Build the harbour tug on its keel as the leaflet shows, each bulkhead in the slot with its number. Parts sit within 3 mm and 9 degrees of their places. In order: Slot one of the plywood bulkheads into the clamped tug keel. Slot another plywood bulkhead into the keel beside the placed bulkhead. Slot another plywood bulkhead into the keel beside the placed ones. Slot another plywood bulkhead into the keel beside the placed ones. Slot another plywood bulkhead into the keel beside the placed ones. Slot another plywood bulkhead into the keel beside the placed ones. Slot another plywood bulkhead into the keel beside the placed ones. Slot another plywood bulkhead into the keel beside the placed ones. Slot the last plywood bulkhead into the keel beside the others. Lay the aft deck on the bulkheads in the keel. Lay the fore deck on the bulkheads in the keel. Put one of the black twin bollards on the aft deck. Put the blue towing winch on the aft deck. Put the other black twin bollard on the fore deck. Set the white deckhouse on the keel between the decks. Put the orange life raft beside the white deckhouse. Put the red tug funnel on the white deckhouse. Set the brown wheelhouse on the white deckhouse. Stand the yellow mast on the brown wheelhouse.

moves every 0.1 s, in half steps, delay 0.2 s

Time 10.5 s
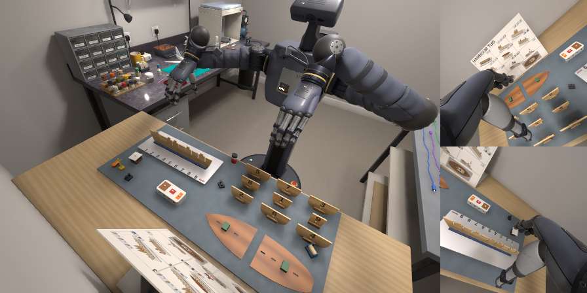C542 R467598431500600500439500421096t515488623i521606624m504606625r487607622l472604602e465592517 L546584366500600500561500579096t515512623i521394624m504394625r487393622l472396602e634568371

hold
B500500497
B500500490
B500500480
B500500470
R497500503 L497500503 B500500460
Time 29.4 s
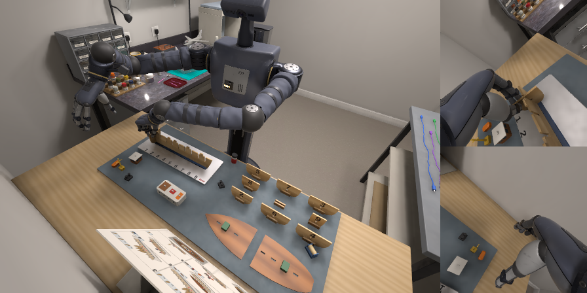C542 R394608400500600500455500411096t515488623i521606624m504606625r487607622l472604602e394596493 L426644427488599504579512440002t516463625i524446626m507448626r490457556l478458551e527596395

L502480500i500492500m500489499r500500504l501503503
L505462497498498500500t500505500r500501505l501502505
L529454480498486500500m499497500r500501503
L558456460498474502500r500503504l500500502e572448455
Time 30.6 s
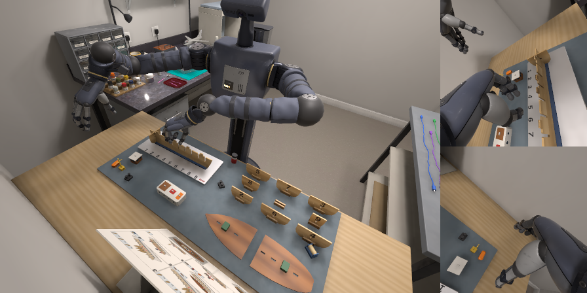C542 R394608400500600500455500411096t515488623i521606624m504606625r487607622l472604602e394596493 L462633402487599492599513490021t515472625i524435625m506435626r490460566l478460559e568577381

L605510423497450497500e598504512
L605512423497452497500e590510518
L605518423497452497500e587516522
L605518423497450497500e576514525
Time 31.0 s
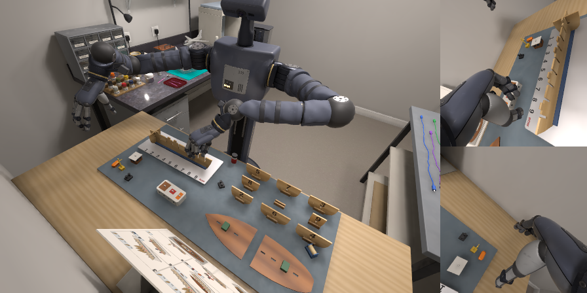C542 R394608400500600500455500411096t515488623i521606624m504606625r487607622l472604602e394596493 L485634386491599486596513526021t515472625i524435625m506435626r490460566l478461559e591577383

L605518425497450497500
L603520425497452495500
L598524430497456495500
L588526436497460495500
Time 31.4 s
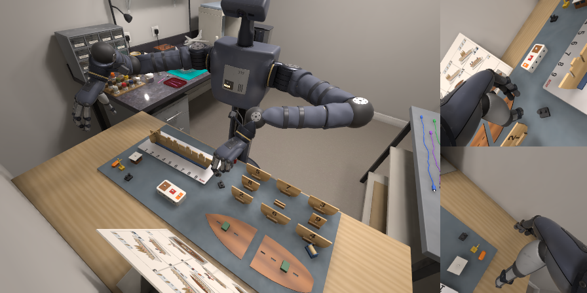C542 R394608400500600500455500411096t515488623i521606624m504606625r487607622l472604602e394596493 L509638369498598481580513559021t515472625i524435625m506435626r490460566l478461559e609581388

L564520453498470498500e525504516
L537514471498480498500
L515506487
L505502497
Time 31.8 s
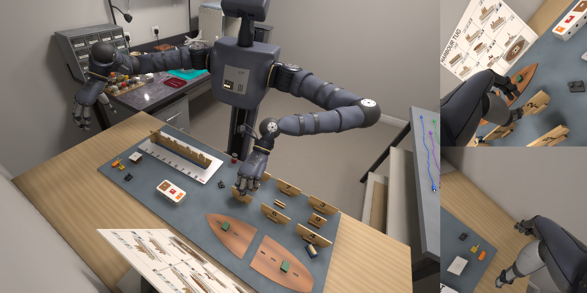C542 R395608400500600500455500411096t515488623i521606624m504606625r487607622l472604602e394596493 L528643356506598481560512579021t515472625i524435625m506435626r490460566l478461559e619584394

hold
hold
L500520502t500495500i500504500m500505500
L500538502t500494500i500505500m500506500
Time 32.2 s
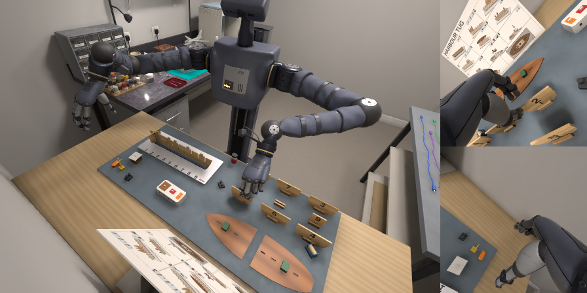C542 R394608400500600500455500411096t515488623i521606624m504606625r487607622l472604602e394596493 L530644355507598480557512582021t515472625i524435625m506435626r490460566l478461559e620584394

L500536502i500505500m500506500
L500520500t500495500i500505500m500506500
L500508500t500495500i500505500m500506500
Lt500495500i500505500m500506500
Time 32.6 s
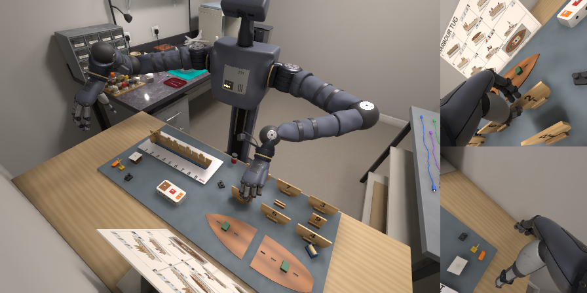C542 R394608400500600500455500411096t515488623i521606624m504606625r487607622l472604602e394596493 L530650355508598481557512581010t515466625i524440625m506441626r490460566l478461559e619586394

Lt500495500i500506500m500506499
Li500506500m500502499
Lt500494498i499502499m500503498r500500499
L500498500t501488496i498503498m499505497r500500497l501500498
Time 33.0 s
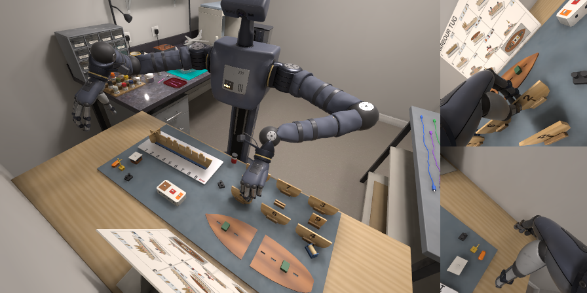C542 R394608400500600500455500411096t515488623i521606624m504606625r487607622l472604602e394596493 L530651355507598480557512581001t515463625i524446626m506447626r490460566l478461559e619587394

L500482500t502484494i498505497m499507496
L498462502r500500497l501499497
L480440514500508500500t502485494i498508497m500509496r500500497
L460426530500518498500r500500497l500500498e483464492
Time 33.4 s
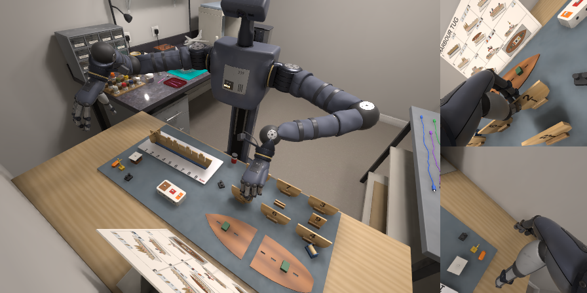C542 R394608400500600500455500411096t515488623i521606624m504606625r487607622l472604602e394596493 L530648355507598480557512581000t515461624i524446625m506447626r490460564l479461557e619586394

L434428549500530498500i498508497r500500497l500500498
L414442563500540500500
L403454568500546500500r500500497l500499498
L400460570502546500500e434472473
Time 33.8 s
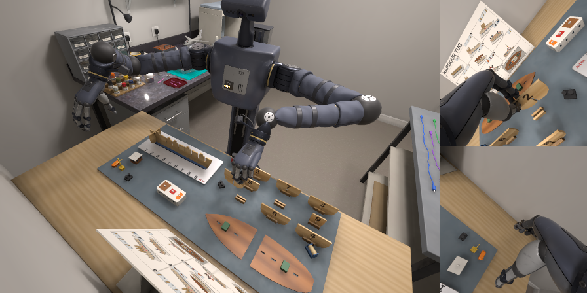C542 R394608400500600500455500411096t515488623i521606624m504606625r487607622l472604602e394596493 L519633362505598479570512571000t515461624i523446625m507447626r490460560l479460555e616580392

L400466572502546500500e426470475
L399470574500548502500r500499498l500499498e423474479
L398476573500548502500e416482481
L398480573502548502500e409484486
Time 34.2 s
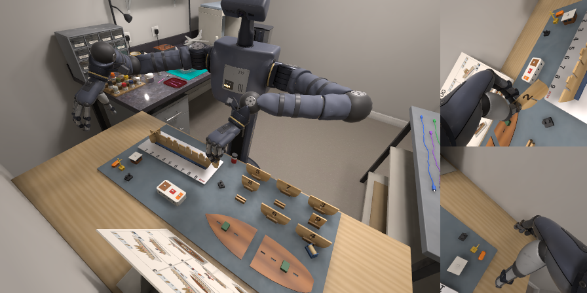C542 R394608400500600500455500411096t515488623i521606624m504606625r487607622l472604602e394596493 L497625378498598479590511542000t515461624i524446625m507447626r491460558l479459553e602574386

L398486573502548500500t501485495r499498499l500500499
L398490571500548500500
L398494573500548502500
L396500573502548502500e396506505
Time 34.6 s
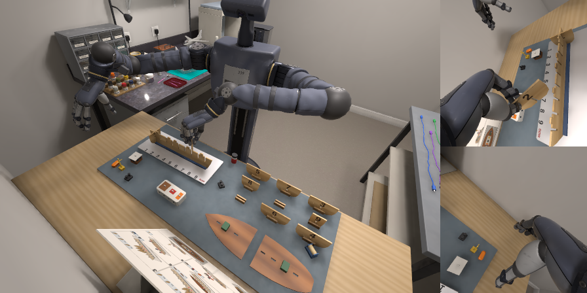C542 R394608400500600500455500411096t515488623i521606624m504606625r487607622l472604602e394596493 L474622394491598482599511507000t515461624i524446625m507447625r490458556l478458551e582570382

L396508573502548502500e395512511
L398516571500548502500
L406524565500544502500
L417530557502538500500
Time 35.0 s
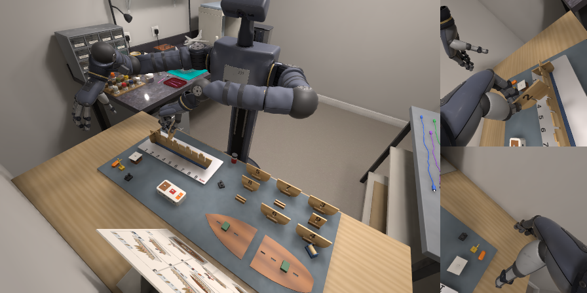C542 R394608400500600500455500411096t515488623i521606624m504606625r487607622l472604602e394596493 L450622410484598487595511471000t515461625i524446625m507447626r490458556l478458551e559571383

L442528540502528500500
L466522523500516502500
L486512509500508502500
R502498500
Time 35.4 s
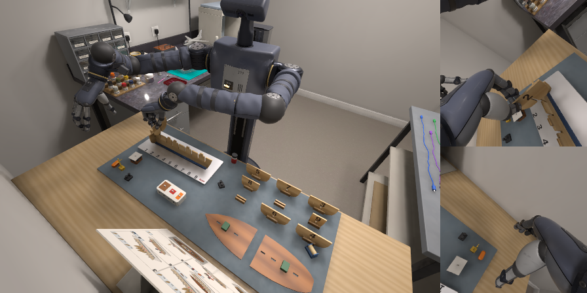C542 R394608400500600500455500411096t515488623i521606624m504606625r487607622l472604602e394596493 L434628421482598492585511448000t515461625i524446625m507447626r490458556l478458551e540581388

hold
hold
hold
hold
hold
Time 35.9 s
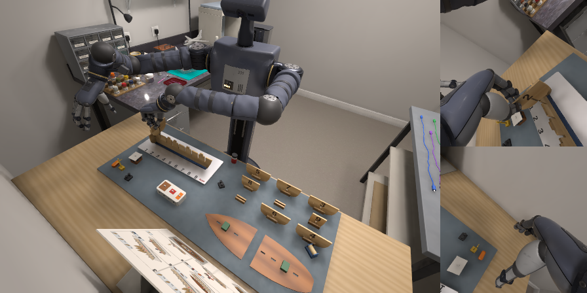C542 R394608400500600500455500411096t515488623i521606624m504606625r487607622l472604602e394596493 L433629421481598492584512447000t515461625i524446625m507447626r490458556l478458551e538583389

Li499506497r500499500
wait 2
L500506500496506499500
L500512500495512497500
L498520500
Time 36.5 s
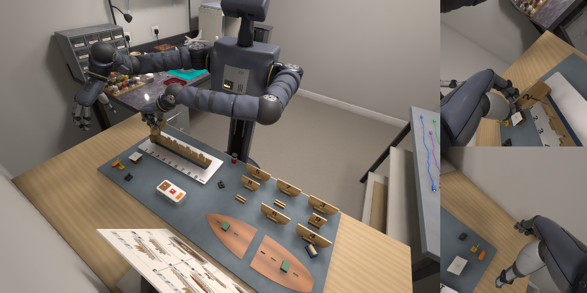C542 R394608400500600500455500411096t515488623i521606624m504606625r487607622l472604602e394596493 L433629421481598492583512446000t515461625i524446625m507447626r490457556l478458551e537583389

L498528500e493508503
L500530498
L502526498
L502526500
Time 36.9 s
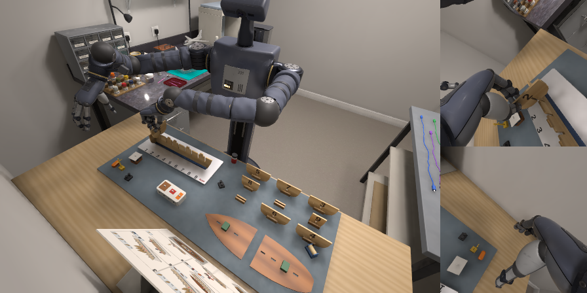C542 R394608400500600500455500411096t515488623i521606624m504606625r487607622l472604602e394596493 L433633421482598491581509442000t515461625i524446625m507447626r490457556l478458551e536585389

L500528500
L500534500
L502536502
L502530502
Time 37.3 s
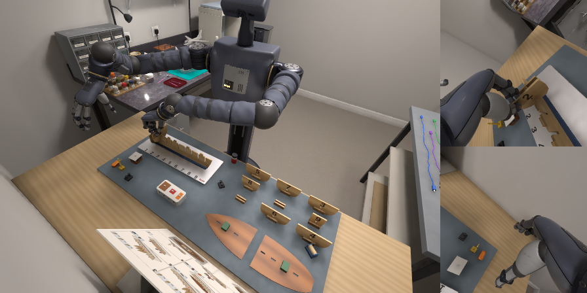C542 R394608400500600500455500411096t515488623i521606624m504606625r487607622l472604602e394596493 L433640421482598491581509442000t516461625i524446625m507447626r490457556l478458551e536589389

L502518500
hold
L500502500
hold
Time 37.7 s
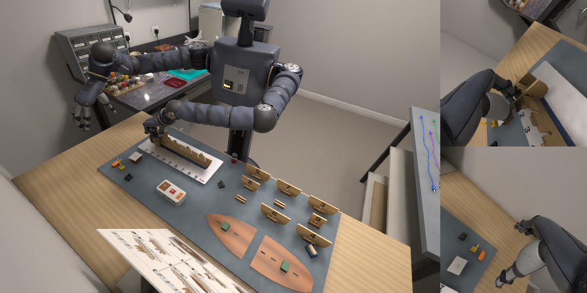C542 R394608400500600500455500411096t515488623i521606624m504606625r487607622l472604602e394596493 L433645421482598491581509442000t515461624i524446625m507447626r490457556l478458551e536592389

hold
Lt501488496i499505499m499506497
L502498500t500496499i500502500m500502499
Lt500501500i500499500m500499500
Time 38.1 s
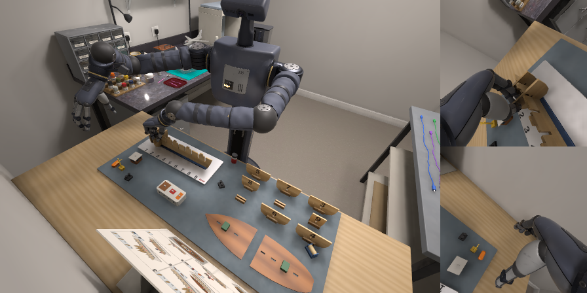C542 R394608400500600500455500411096t515488623i521606624m504606625r487607622l472604602e394596493 L433646421482598491581509442000t515461624i524446625m507447626r490457556l478458551e536592390

Lt500502500i500498499m500498500
Lt500503500i500497500m500497500
L500496500t500504500i500496500m500496500
L500480500t500505500i500495500m500494500r500502503l500502504
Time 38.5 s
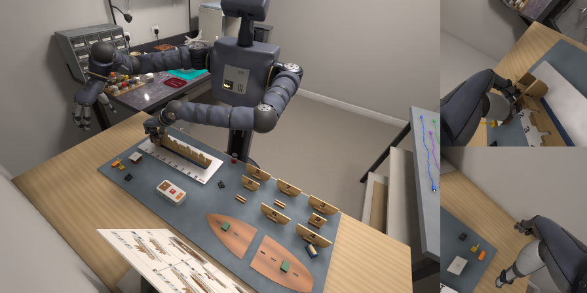C542 R394608400500600500455500411096t515488623i521606624m504606625r487607622l472604602e394596493 L433645421482598491581509442003t516463625i524444625m507445626r490457556l478458551e536592389

L507462497t500503500i499497500r500503504l500501503
Re500502500 L536454484500490500500r500502506l501502506e537456480
L573454467500480500500
L600466455500474500500l500500503
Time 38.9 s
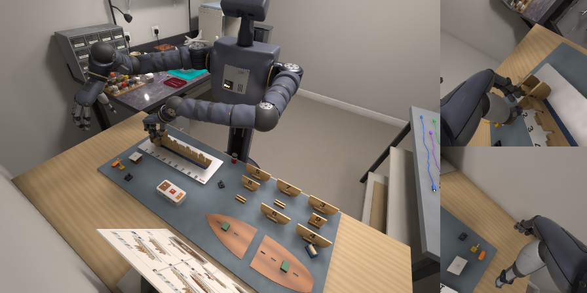C542 R394608400500600500455500411096t515488623i521606624m504606625r487607622l472604602e394596493 L435640421482598491581509443012t515467625i524439625m507440626r490459559l478460554e537590389

L616480448500470500500r500500502l500500502
L620490447500466500500r500500502e626470477
L619496447500466500500r500500502e626482487
L619498447502468498500r500500502l501500501e626494497
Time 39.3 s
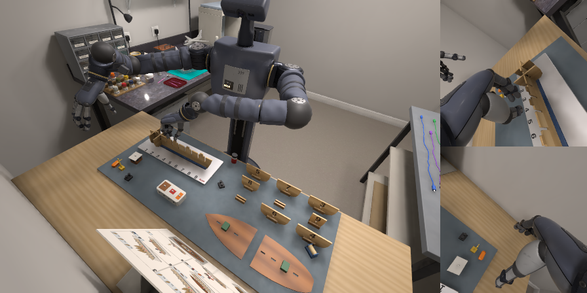C542 R394608400500600500455500411096t515488623i521606624m504606625r487607622l472604602e394596493 L457634411484598487591510461013t515467625i524439625m507439626r490460563l478460558e558580382

L621500445502468498500e629496508
L623502446500466498500
L620502447500466498500r500500501l500500501
L619504447500468498500
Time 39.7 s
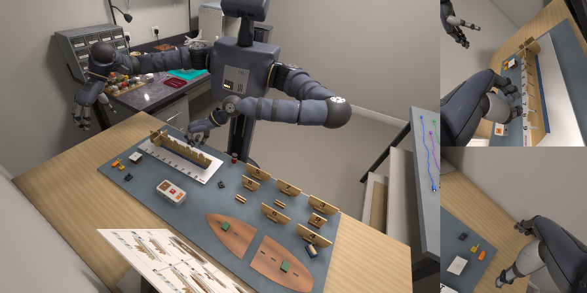C542 R394608400500600500455500411096t515488623i521606624m504606625r487607622l472604602e394596493 L487633398487598483599511488013t515467625i524439625m507439626r490460565l479461559e593578383

L619506445500468498500
L621508445500466498500
L621508445500466500500e614514575
L621508445500468500500
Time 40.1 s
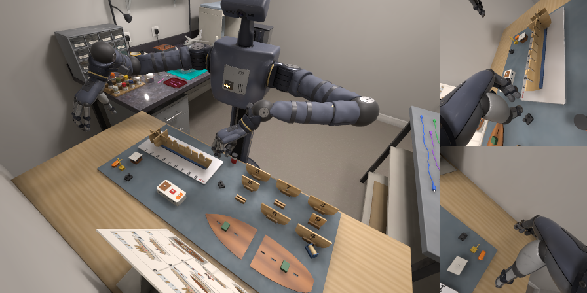C542 R394608400500600500455500411096t515488623i521606624m504606625r487607622l472604602e394596493 L509634388491598481599511510013t515467625i524439625m507439626r490460566l479461560e614581391

L619508447500468498500
L619508447500468498500
L617508444498468500500
L619510447500468500500e555520586
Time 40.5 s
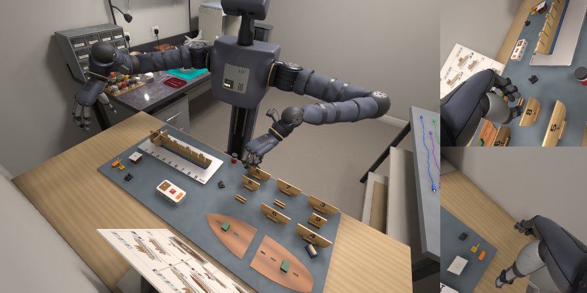C542 R394608400500600500455500411096t515488623i521606624m504606625r487607622l472604602e394595493 L536635376496598480594511534013t515467625i524439625m507439626r490460566l479461560e637584409

L619510447500466500500e543522581
L619510447500466500500e532520575
L619512445500468500500e525512563
L617514444500468500500e521506554
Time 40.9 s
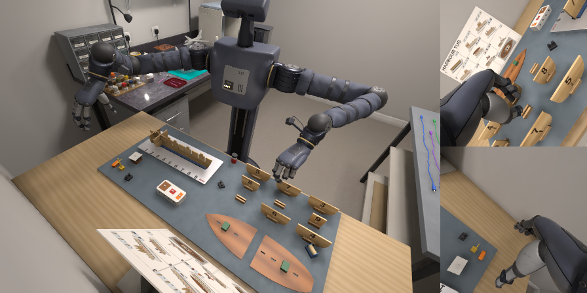C542 R394608400500600500455500411096t515488623i521606624m504606625r487607622l472604602e394596493 L562638365500598479582512556013t515467625i524439625m507439626r490460566l479461560e649588428

L617516446498468498500e513508542
L612518449498468498500e509510533
L603518453500472500500
L575518466500480500500
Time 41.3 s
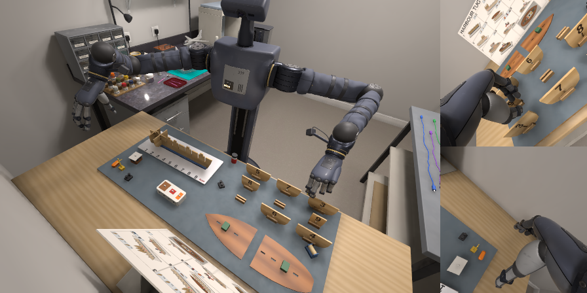C542 R394608400500600500455500411096t515488623i521606624m504606625r487607622l472604602e394596493 L588641353505598480566512574013t515467625i524439625m507439626r490460566l479461560e653591440

L548514480498486500500
L521506490
hold
hold
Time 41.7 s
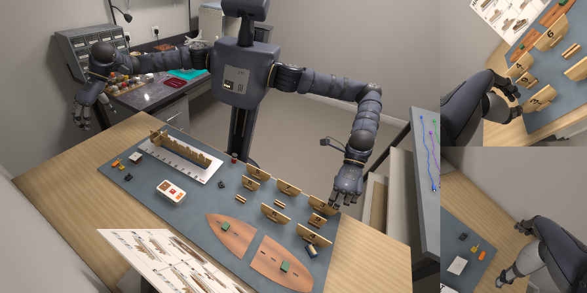C542 R394608400500600500455500411096t515488623i521606624m504606625r487607622l472604602e394596493 L603644347507598480555512582013t515467625i524439625m507439626r490460566l479461560e654591444

hold
L500500500
L500504500
L500520502502502498500
L498534502
